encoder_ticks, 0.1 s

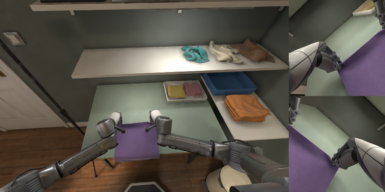R joints 23 30 -68 97 -11 -59 76, 550 -87 854, 11 2 -99, 98 14 11, 0, tips 17 40 136, 26 53 135, 8 54 136, -11 51 132. L joints 13 30 -55 99 -9 -55 62, 548 139 854, 10 -2 -99, -99 13 -10, 0, tips 17 -42 136, 25 -57 136, 6 -54 137, -11 -52 132. Torso joints 927. Base. Camera 132 -4 1622, 65 -4 -76, -6 -100 0
2305,2395,1271,3146,1925,1375,2912,0,17,40,136,26,53,135,8,54,136,-11,51,132,2198,2392,1424,3172,1940,1417,2757,0,17,-42,136,25,-57,136,6,-54,137,-11,-52,132,927,0,0,2048

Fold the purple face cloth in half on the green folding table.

2305,2395,1271,3146,1925,1375,2912,0,19,56,130,23,45,132,7,49,134,-11,52,132,2197,2392,1424,3172,1940,1417,2757,0,19,-59,130,24,-49,133,6,-48,134,-11,-51,132,927,0,0,2048
